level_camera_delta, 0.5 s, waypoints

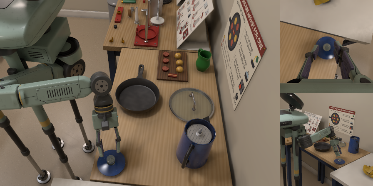R -102 772 415, 8 86 -50, -99 1 -16, 46. Base. Camera 868, 1 75 66, 100 -1 0

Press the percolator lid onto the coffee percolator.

R498508499500500500500 B500500500
